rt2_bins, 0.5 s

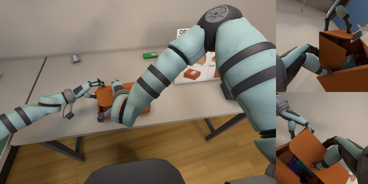R 432 24 154, 39 4 -92, 92 10 39, 56, tips 12 5 104, 18 73 105, 4 72 105. L 491 108 108, 25 -68 -69, -45 55 -70, 46, tips 13 -12 105, 17 -69 106, 4 -72 105. Base. Head -8 49. Camera 109 -11 585, 59 -10 -80, -15 -99 1

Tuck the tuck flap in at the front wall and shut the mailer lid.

0 137 128 113 125 143 127 87 128 128 128 128 128 128 128 128 128 128 128 128 128 128 128 54 130 121 130 129 129 128 128 129 128 128 128 128 128 128
